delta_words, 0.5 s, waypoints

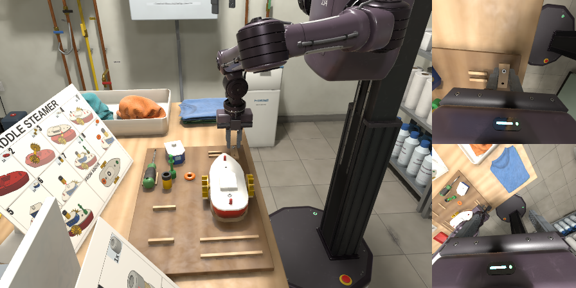R 26 178 1106, 0 100 0, 47 0 88, 110. L 58 571 906, 0 100 0, 100 0 6, 22. Base. Camera 615, 0 53 85, 100 0 0

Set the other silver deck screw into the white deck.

R right 0 tipaway 0 L down 4 tipaway 0 close 22 B500500500
